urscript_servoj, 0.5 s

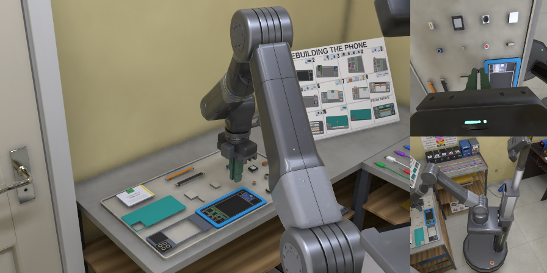R joints 0 52 78 0 50 -111, 614 -60 45, 0 0 -100, -93 -37 0, 7. Torso joints 503. Base. Camera -556 429 866, 83 -28 -48, -32 -95 1
servoj([-0.0086, 0.9046, 1.3613, 0.0002, 0.8751, -1.9446])
rq_move(238)
set_torso([0.503])
set_base([0.000, 0.000, 0.0000])

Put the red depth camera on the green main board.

servoj([-0.1680, 0.7715, 1.6843, 0.0027, 0.6880, -1.7873])
set_base([0.000, 0.000, -0.0001])
